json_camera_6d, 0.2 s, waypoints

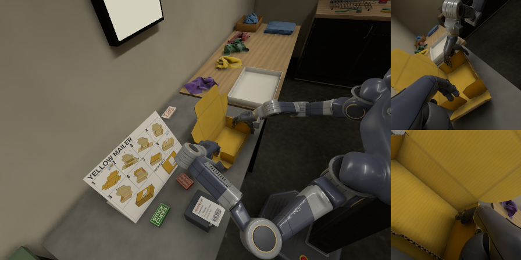R 277 -7 1054, 10 62 78, -83 -38 41, 96, tips 15 -9 123, 24 105 124, 6 106 125, -9 40 66, -21 39 60. L 74 128 804, 15 59 79, -49 74 -46, 67, tips 15 -4 125, 24 -86 126, 7 -86 126, -10 -40 66, -21 -39 60. Base. Camera 834, -8 -68 -72
{"right": {"position": [0.277, -0.007, 1.054], "rotation": [-0.554, 0.685, -0.472, -0.826, -0.383, 0.414], "gripper": 0.096, "thumb": [0.015, -0.009, 0.123], "index": [0.024, 0.105, 0.124], "middle": [0.006, 0.106, 0.125], "ring": [-0.009, 0.040, 0.066], "little": [-0.021, 0.039, 0.060]}, "left": {"position": [0.074, 0.128, 0.804], "rotation": [0.857, 0.326, -0.399, -0.494, 0.739, -0.458], "gripper": 0.067, "thumb": [0.015, -0.004, 0.125], "index": [0.024, -0.086, 0.126], "middle": [0.007, -0.086, 0.126], "ring": [-0.010, -0.040, 0.066], "little": [-0.021, -0.039, 0.060]}, "base": [0.000, 0.000, 0.000]}

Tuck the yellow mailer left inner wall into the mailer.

{"right": {"position": [0.281, 0.002, 1.063], "rotation": [-0.558, 0.677, -0.480, -0.821, -0.365, 0.440], "gripper": 0.096, "thumb": [0.016, -0.008, 0.123], "index": [0.024, 0.106, 0.124], "middle": [0.006, 0.106, 0.125], "ring": [-0.010, 0.040, 0.066], "little": [-0.021, 0.039, 0.060]}, "left": {"position": [0.056, 0.167, 0.803], "rotation": [0.857, 0.325, -0.399, -0.473, 0.803, -0.362], "gripper": 0.059, "thumb": [0.015, -0.011, 0.125], "index": [0.024, -0.082, 0.126], "middle": [0.007, -0.083, 0.126], "ring": [-0.010, -0.040, 0.066], "little": [-0.021, -0.039, 0.060]}, "base": [0.000, 0.000, 0.000]}
